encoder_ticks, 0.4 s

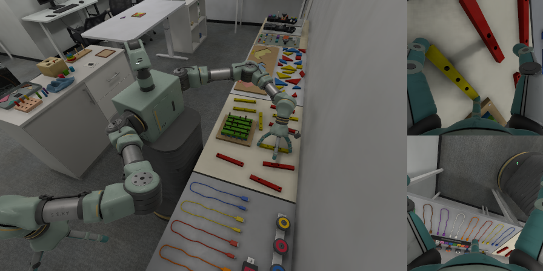R joints 105 24 66 111 26 126 -94, 165 -587 197, 0 0 -100, 0 100 0, 142, tips 0 -108 127, 96 55 129, -96 55 129. L joints 93 39 -104 75 -80 70 -72, 611 176 31, 10 -49 -87, 16 -85 50, 142, tips 0 80 146, 81 -42 141, -80 -40 142. Torso joints 250. Base. Camera 621 -488 838, -36 55 -75, 87 49 -5
3246,2320,2798,3310,2341,3484,975,142,0,-108,127,96,55,129,-96,55,129,3111,2492,868,2898,1142,2839,1223,142,0,80,146,81,-42,141,-80,-40,142,250,0,0,2048

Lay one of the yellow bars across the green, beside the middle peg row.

3246,2321,2798,3310,2341,3484,975,142,0,-109,127,96,55,128,-96,55,128,3176,2502,873,2914,1147,2917,1195,142,0,80,146,67,-39,147,-66,-38,147,250,0,0,2048
